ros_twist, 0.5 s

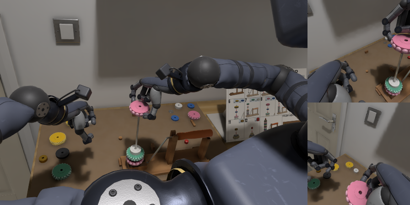R 441 95 271, -1 38 -92, 96 26 10, 34, tips 16 13 112, 16 80 112, 6 45 63, -10 42 56, -22 42 51. L 442 221 211, -12 -44 -89, -96 26 0, 26, tips 17 -18 107, 16 -76 108, 6 -43 74, -10 -40 66, -21 -39 60. Base. Camera -45 266 670, 74 -33 -58, -33 -94 11

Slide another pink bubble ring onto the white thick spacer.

right_twist: {linear: {x: -0.003, y: 0.000, z: -0.039}, angular: {x: 0.00, y: 0.00, z: 0.00}}
right_gripper: {position: 0.019}
right_thumb: {thumb_x: 0.000, thumb_y: 0.000, thumb_z: 0.000}
right_index: {index_x: 0.000, index_y: 0.000, index_z: 0.000}
right_middle: {middle_x: 0.000, middle_y: 0.000, middle_z: 0.000}
right_ring: {ring_x: 0.000, ring_y: 0.000, ring_z: 0.000}
right_little: {little_x: 0.000, little_y: 0.000, little_z: 0.000}
left_twist: {linear: {x: 0.000, y: 0.000, z: 0.000}, angular: {x: 0.00, y: 0.00, z: 0.00}}
left_gripper: {position: 0.027}
left_thumb: {thumb_x: 0.000, thumb_y: 0.000, thumb_z: 0.000}
left_index: {index_x: 0.000, index_y: 0.000, index_z: 0.000}
left_middle: {middle_x: 0.000, middle_y: 0.000, middle_z: 0.000}
left_ring: {ring_x: 0.000, ring_y: 0.000, ring_z: 0.000}
left_little: {little_x: 0.000, little_y: 0.000, little_z: 0.000}
cmd_vel: {linear: {x: 0.000, y: 0.000}, angular: {z: 0.000}}
